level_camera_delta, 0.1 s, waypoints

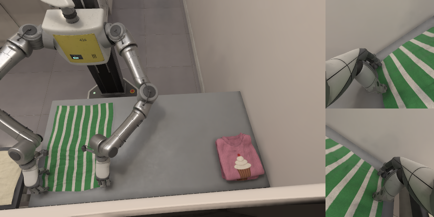R -585 1027 77, 5 100 -2, 7 -2 -100, 57, tips 13 14 134, 25 87 135, 7 89 135, -11 87 132. L -287 1026 108, -5 100 -3, -10 3 99, 62, tips 12 -12 134, 25 -90 135, 6 -91 135, -11 -90 132. Base. Camera 1844, 3 89 45, 100 -3 0

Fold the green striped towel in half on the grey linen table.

R500504500500500500478t501520497i499491499m500495499r500498500 L500500499500500500501t499500500i500499500m500500500r500500500 B500499500
